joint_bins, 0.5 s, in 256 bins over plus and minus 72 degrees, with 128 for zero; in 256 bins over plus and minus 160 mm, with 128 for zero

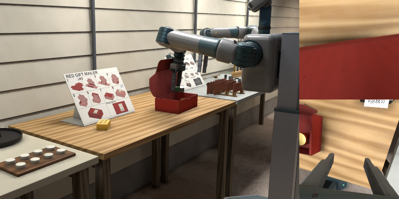R joints 111 58 -106 108 -72 81 -132, 562 -309 213, 0 17 -98, 1 -98 -17, 72. L joints 102 8 -107 90 -84 73 -98, 618 -51 122, 11 0 -99, 2 -100 0, 54. Torso joints 690. Base. Camera -546 1949 534, 55 -81 -21, -83 -56 0

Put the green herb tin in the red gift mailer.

128 128 128 128 128 128 128 143 122 127 124 127 122 123 129 95 128 128 128 128
